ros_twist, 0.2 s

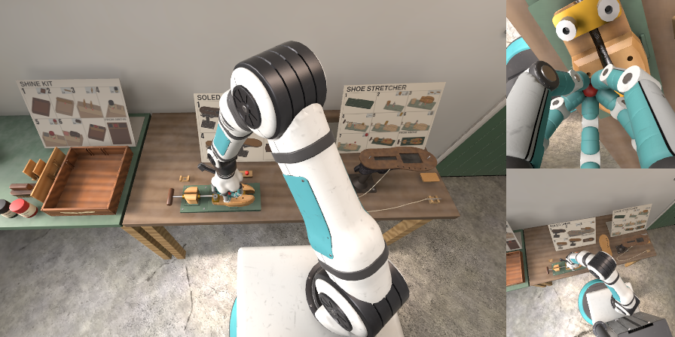R 429 262 95, 0 0 -100, 17 -98 0, 12, tips 0 -16 145, 14 -5 146, 8 10 146, -8 10 146, -13 -4 146. Base. Camera 11 187 917, 54 -2 -84, -3 -100 0

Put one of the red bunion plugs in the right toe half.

twist: {linear: {x: -0.006, y: -0.001, z: -0.046}, angular: {x: 0.00, y: 0.00, z: 0.00}}
gripper: {position: 0.000}
thumb: {thumb_x: 0.000, thumb_y: 0.000, thumb_z: 0.000}
index: {index_x: 0.000, index_y: 0.000, index_z: 0.000}
middle: {middle_x: 0.000, middle_y: 0.000, middle_z: 0.000}
ring: {ring_x: 0.000, ring_y: 0.000, ring_z: 0.000}
little: {little_x: 0.000, little_y: 0.000, little_z: 0.000}
cmd_vel: {linear: {x: 0.000, y: 0.000}, angular: {z: 0.00}}
